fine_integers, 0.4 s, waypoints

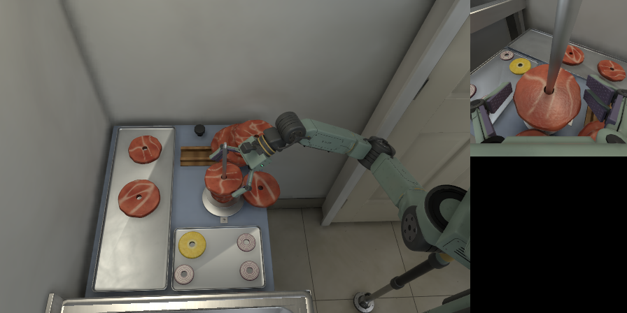R 742 184 142, 34 75 -57, 93 -35 8, 120. Base. Camera 388 591 1089, 33 -43 -84, -75 -66 4
74187,18360,14198,-19740,-14253,-11051,12000,0,0,0

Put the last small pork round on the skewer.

73702,17398,14598,-19756,-14262,-11041,12000,-12,-16,3
